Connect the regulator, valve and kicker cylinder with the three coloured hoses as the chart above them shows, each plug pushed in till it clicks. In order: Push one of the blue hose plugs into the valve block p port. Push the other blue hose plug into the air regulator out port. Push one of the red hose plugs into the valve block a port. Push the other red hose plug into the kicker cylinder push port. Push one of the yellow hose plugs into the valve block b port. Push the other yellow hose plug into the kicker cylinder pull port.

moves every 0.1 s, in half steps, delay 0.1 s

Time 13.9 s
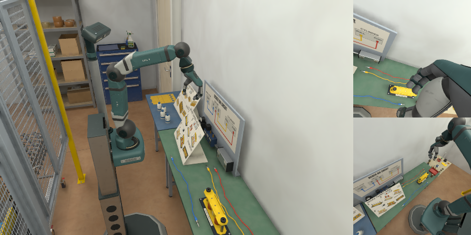C532 R519642522467594512590535475040t515519624i524575625m506574625e426611536

R522582419504530509500
R520582420504530507500
R517582422504530507500
R517582422504530507500
R519582422504530507500
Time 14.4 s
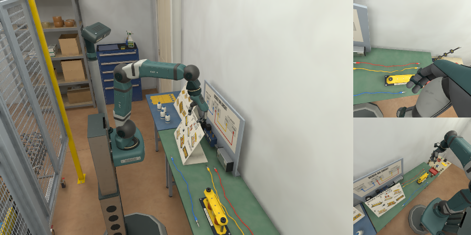C532 R524663504464590526577544454040t515519624i524575625m506574625e436611532

R519582424505528505500
R518582426505528505500
R516584426505528505500
R516584426503526503500
R518584426503524503500
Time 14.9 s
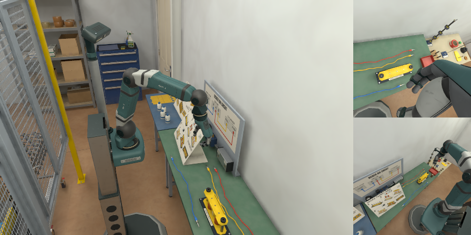C532 R529684485467586539561551439040t515519624i524575625m506574625e449615524

R518582426503524503500
R520582427503524503500
R520582429503522503500
R519582431503522503500
R521580433502520500500
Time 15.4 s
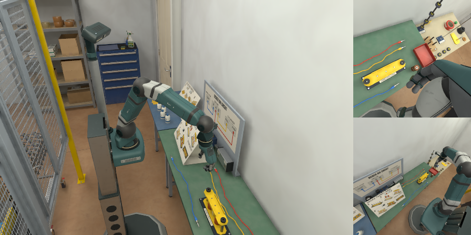C532 R534706467473583548545555430040t515519624i524575625m506574625e463623510

R522576435502518500500
R520566443502514500500
R518556453502512500500
R512542466500508500500
R510530476500506500500
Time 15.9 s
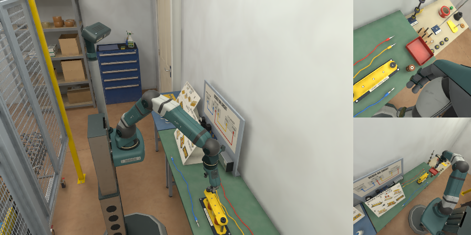C532 R539722454477582553535557426040t515519624i524575625m506574625e472634499

R505514487
hold
R500500500
hold
hold
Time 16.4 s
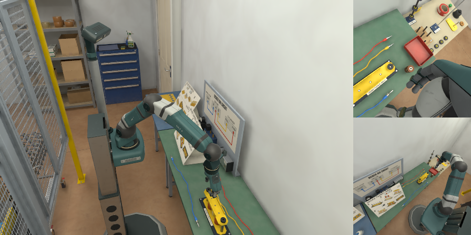C532 R540724452478582553534557425040t515519624i524575625m506574625e473635498

hold
B500500502
B500500510
B500500521
R501500502 B500500532
B500500542
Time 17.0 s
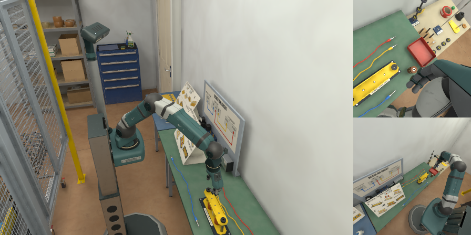C532 R544724459475582552538557427040t515519624i524575625m506574625e475635501

B500500552
R501500502 B500500561
B500500568
R500500502500498500500 B500500574
B500500578
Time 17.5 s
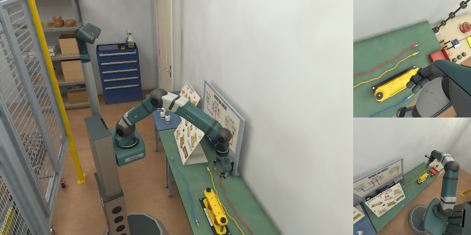C532 R557724491464582545553557438040t515519624i524575625m506574625e480635516

R500498502 B500500581
B500500583
B500500583
R500500500 B500500581
B500500578
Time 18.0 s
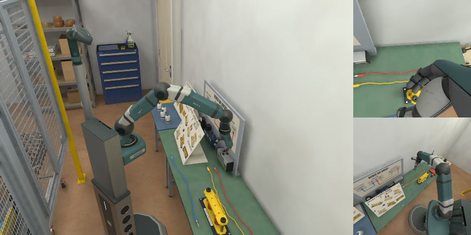C532 R563724535453582532569557456040t515519624i524575625m506574625e482635536

B500500574
B500500568
B500500561
R500500498 B500500552
B500500542
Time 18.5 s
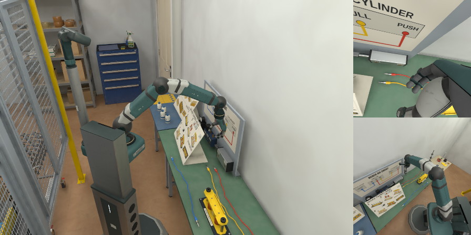C532 R558724570446582520578557474040t515519624i524575625m506574625e479635553

R500500498 B500500532
R500500498 B500500521
B500500510
R501500496500502500500 B503500509
B510500521
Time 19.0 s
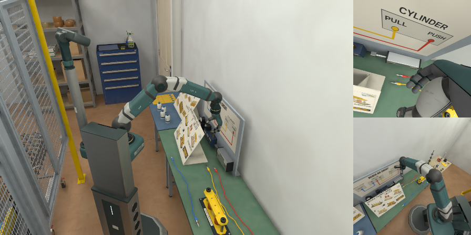C532 R555724580445582516579557480040t515519624i524575625m506574625e477635557

R499500504 B518501539
B524501554
B529502564
B531502568
R500500502 B530502567
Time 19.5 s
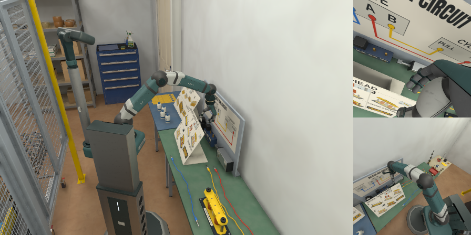C532 R546724619443582506582557495040t515519624i524575625m506574625e474635582

B527501559
B522501548
R501498496 B515501532
R501498494 B506500515
R502498492
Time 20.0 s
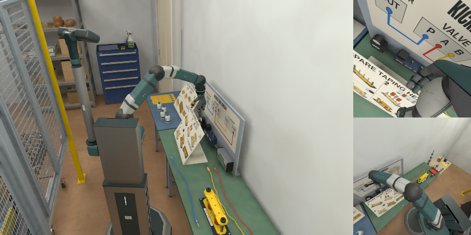C532 R534724648443582497582557507040t515519624i524575625m506574625e469635599

hold
R500500498
hold
hold
hold
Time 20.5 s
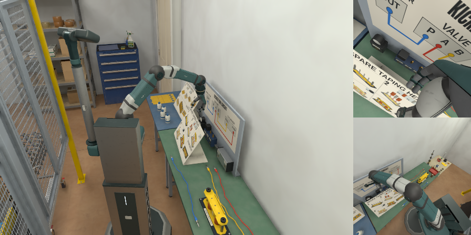C532 R535724647443582497582557507040t515519624i524575625m506574625e469635599

R509506498500498500500
R518514500500494502500
R529522499497492503500
R535528498497490503500
R537528499500488502500
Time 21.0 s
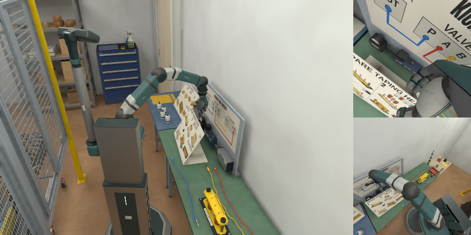C532 R540728646441581493580559511040t515519624i524575625m506574625e475641601

R531524499500490502500
R523518499500492502500
R515512498
R509506498500498500500
hold
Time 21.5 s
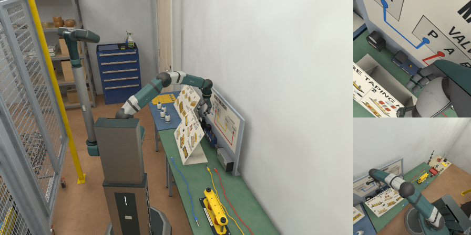C532 R546732646441580489579560515040t515519624i524575625m506574625e480648602

hold
hold
hold
R498500500
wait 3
R494512499t501504500i500498500m500499500
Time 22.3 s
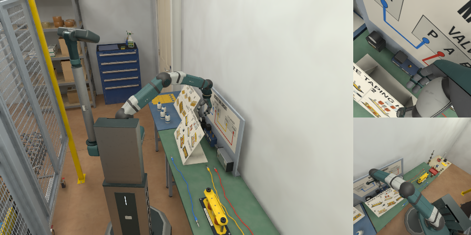C532 R546732646441580489579560515040t515519624i524575625m506574625e480648602

R486526499t501513498i500494499m500495499
R478542499500502500500t500505500i500495500m500496500
R474552498t500504500i500495500m500496500
R472554495t500501501i500497501m500497501
R474546496i500495500m500496500
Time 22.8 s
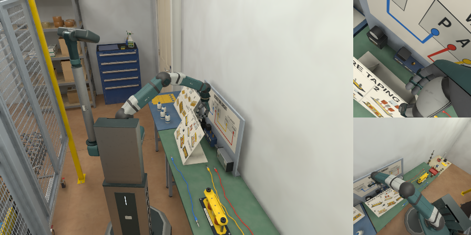C532 R541741645441580489579560514028t515527624i524569625m506570625e479647603

R480534497t500503500i500495500m500496500
R486522499t500503500i500495500m500495500
R494510499i500497500m500496500
Rt500507498i500496499m500497499
Rt499500500i500499500m501500500
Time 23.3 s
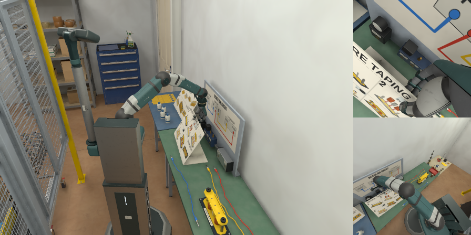C532 R537748644441580489579560514018t516531624i524562626m506564625e478647603

R500500500t500508498i499496499m500497499
Rt500501501i500496500m500497501
Rt500502501i500496500m500496501
Rt500501501i501497501m500496501
Rt500504500i500496500m500495500
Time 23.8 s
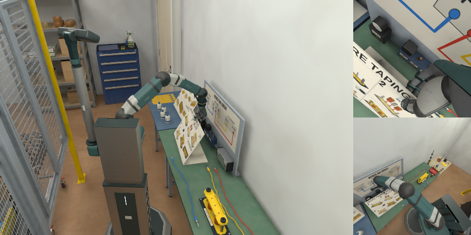C532 R537748644441580489579560514009t515535624i524557625m506560626e478647603

Rt500505500i500495500m500494500
Rt500504500i500499500m500494500
R498500500t500504500m500494500
R492500500500498500500t500504499i499497499m500498499
R481500502500494500500t501510496i499494498m499496497
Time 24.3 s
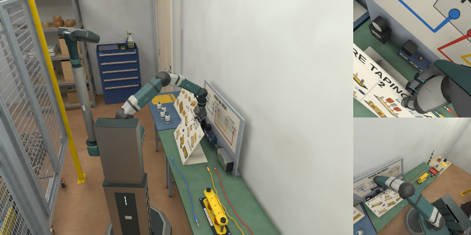C532 R537748644441580489579560515001t515539625i524555626m507554627e478646603

R465500502500490500500t501515494i498491497m499493495
R452500501500488502500t501515494
R448500502500486502500t501515494i498491497m500492496
R452500503500486500500
R465500502500488500500
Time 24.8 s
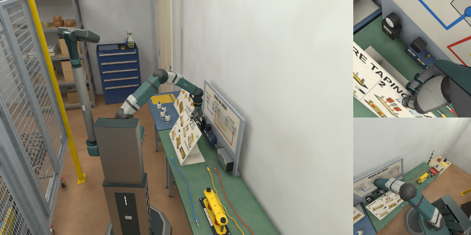C532 R527748644442580483577560522000t515540624i524553626m507553625e473641603

R477500501500492502500i498492497
R490500500
R496500499
R498498500500500500500
hold
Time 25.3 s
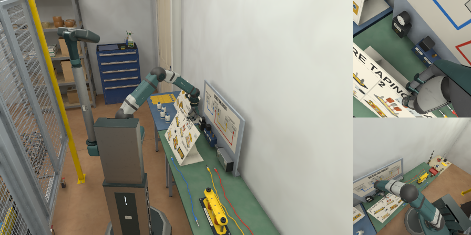C532 R523748644443580480575561526000t515540624i524553626m507553625e471639603

R500500500t501512496i498494498m499495497
Rt500504499i499498499m500498499
Rt500499500i500501500m500501500
Rt500497500i500503500m500503500
Rt500495500i500505500m500505500
Rt500494500i500507500m500506500
Rt500496500i500505500
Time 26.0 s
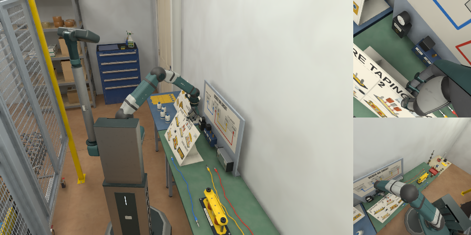C532 R523748644443580480575560526009t515535624i524558626m507558625e471639603

Rt500499500m499502500
R500498500t500496500i500505500m499505500
R506488501t500494500i500506500m499506500
R511478505
R517466506m500503500
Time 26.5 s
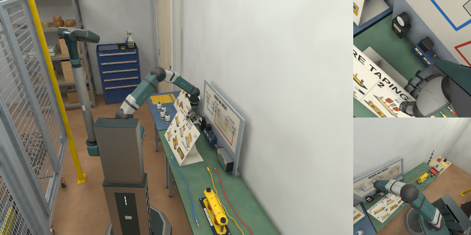C532 R524746645443580480575560526023t515528624i524566626m506566625e471639603

R519460507
R508460502
R490466498500500498500
R465466491503500495500
R443468488506500491500
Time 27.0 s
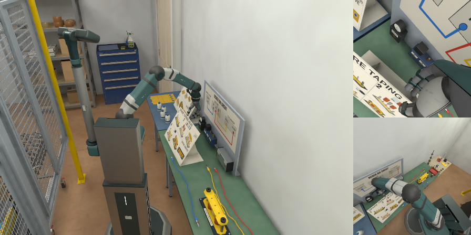C532 R523737645444581481576559526025t515527624i524567626m506567625e467634600

R419486484510498486500
R405510483513496481500
R407542483516492477500
R418566482518490476500
R434584484518490476500
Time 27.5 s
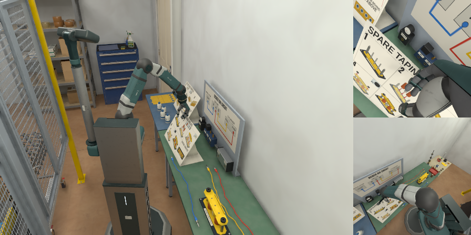C532 R502743641460591490584540537025t515527624i524567626m506567625e451621593

R447592483518490476500
R456598479519492474500
R461600474519492472500
R469600468519494472500
R477600461520498470500
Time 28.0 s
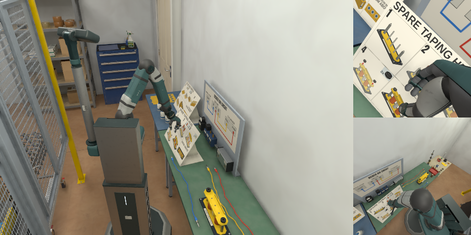C532 R492768635483599503587513548025t515527624i524567626m506567625e458628601

R484594455520500468500
R490584450518504467500
R493572445518506467500
R496562439516510467500
R502548435516514467500
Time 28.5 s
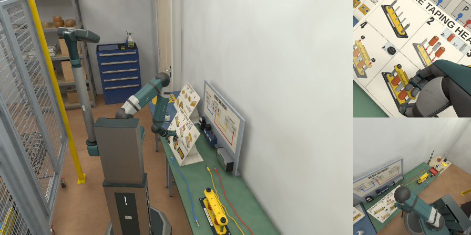C532 R490788622512597519588481544025t515527624i524567626m506567625e482658611

R504538433514516468500
R506524435513516470500
R506512442511518474500
R506504450509516480500
R506500458506514483500
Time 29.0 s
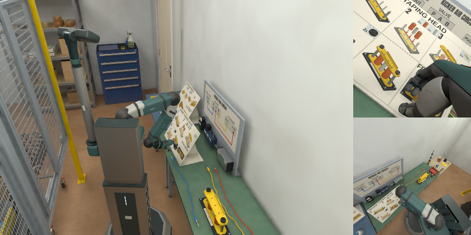C532 R491793607537589526585456528025t515527624i524567626m506567625e495686604

R505496470503510488500
R503496480502506492500
R502498490501504496500
R501500496
hold
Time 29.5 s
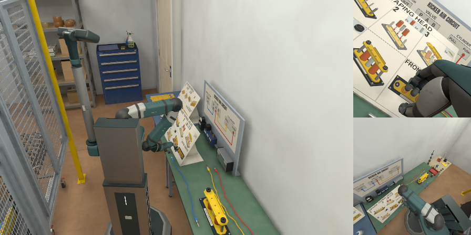C532 R492792603544586525584451523025t515527624i524567626m506567625e497691600

hold
R500506500499500506500
R500514500495500513500
R499532498493502521500
R497550495490502524500
R497550495488502530500
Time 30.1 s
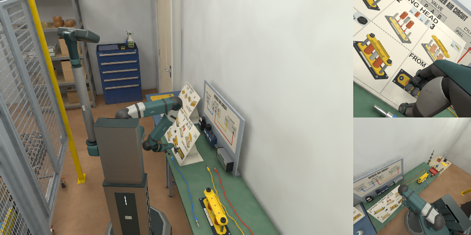C532 R492799602533592521590463524025t515527624i524567626m506567625e497689599

R497536495488502534500
R501520496488500534500
R500510498488500532500
R502508499489500526500
R502510500491500520500
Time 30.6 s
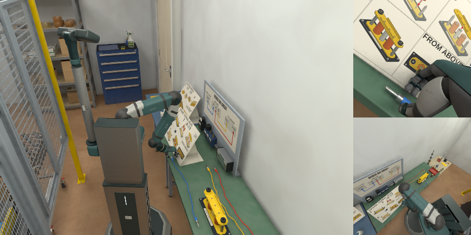C532 R490805601506599511596491526025t515527624i524567626m506567625e496676598

R502510500495500511500
R500510500499500506500
hold
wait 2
Rt500506500i500494500m500495500
hold
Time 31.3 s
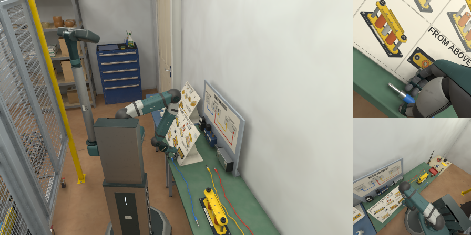C532 R490807601501600508596497526024t515527624i524567626m506566625e495674598

Ri500494500m500495500
Rt500505500i500494500m500495500
Rt500504500i500494500m500495500
Rt500504500i500493500m500495500
Rt500505498i499497498m500498498
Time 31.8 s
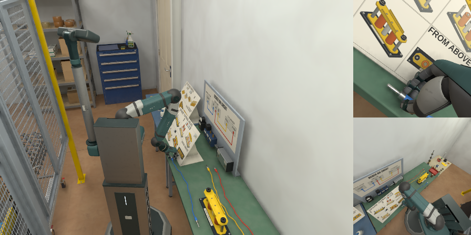C532 R490807601501600509596497526010t515534625i524558626m506559626e495674598

Rt501514495i498494497m500495497
Rt502523491i498490495m499491495
Rt503523491i498489496
R502496500500500502500i498488495m499489495
R504488501499502504500t503520492i497489496m500490496
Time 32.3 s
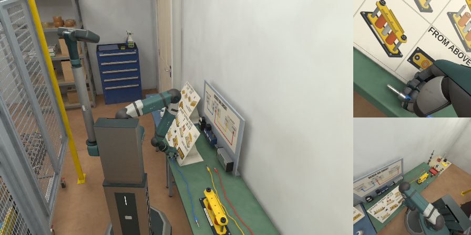C532 R490807601500600508597497526007t515536624i524557625m506559625e495674598

R508474500500504508500t502513496i498493498m500494498
R513460499499508512500t500502499i500499500m500498499
R520440493499510514500t501501500m500500501
R529424484496512516500t501503499i500496499m500499500
R528432480497510514500t500497503i501498501m501499502
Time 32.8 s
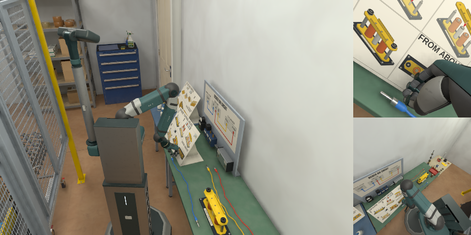C532 R494796600492599508598506520000t516544622i523553624m506553623e488654592

R517462488i500498501m500498502
Rt500499502m500498501
Rt500502499i499498499
R500500498500500500500t501512496i498493498m500495497
R500500500t502518492i497490496m499491495
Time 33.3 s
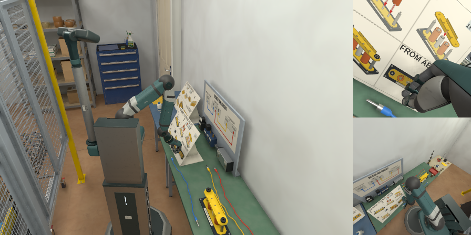C532 R496790598488599507598511517000t515542624i524551625m506552625e485647589

Rt502513495i498494498m499495497
Rt501499499i501508501m500506500
Rt500486501i502514500m501515501
Rt500482501i502515500m501516501
Rt500485502i500511500m500511501
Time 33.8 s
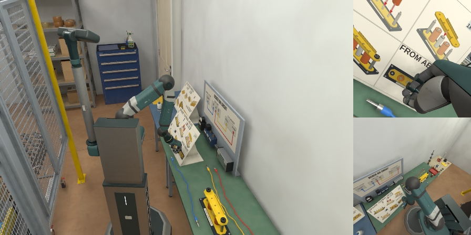C532 R496790598488599507598511517006t515538623i524559626m506559625e485647589

Ri499505500
Rm500501500
hold
hold
hold
R496508501500498498500
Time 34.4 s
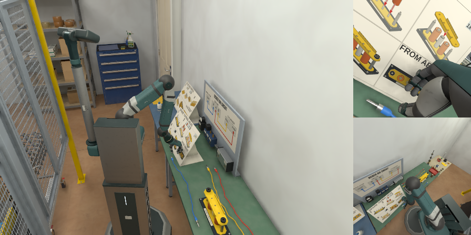C532 R496790598488599507598511517025t515527625i524566626m506567625e485647589

R489522502499496494500
R480538505501492488500
R471550509502488484500
R470554511502490484500
R475550510503492488500
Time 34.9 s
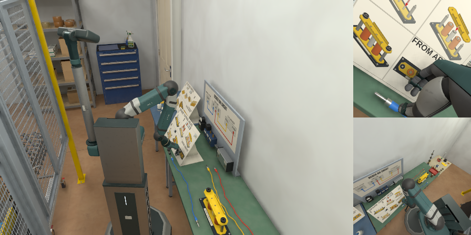C532 R492799600497600507597501524025t515527625i524566626m506567625e492663595

R484538506502496492500
R493524502501498496500
R498514501
R496508501
R494506499
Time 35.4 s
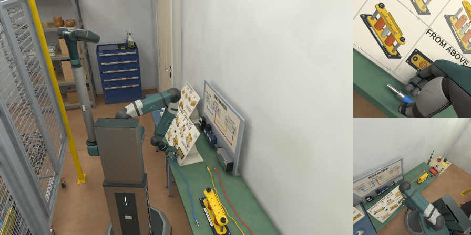C532 R489806601500600508597497526025t515527625i524566626m506567625e495673598

R494506499
R496506499
R498506500
R498504500
hold
